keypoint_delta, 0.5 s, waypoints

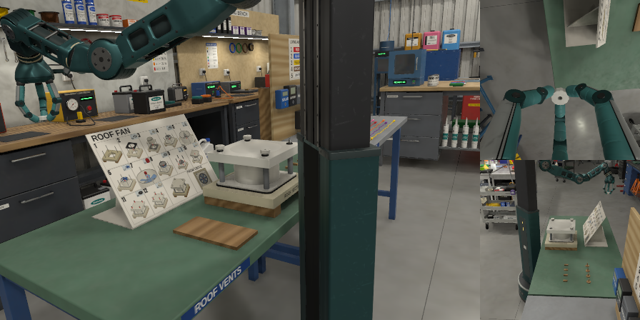R -558 106 997, 0 100 0, 36 0 -93, 23, tips 0 -20 151, 17 10 151, -17 10 151. Base. Camera 1233, -2 26 97, 100 6 0

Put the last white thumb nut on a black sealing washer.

R500470500505501487494501514t500525486i469483478m531482478 B500500500
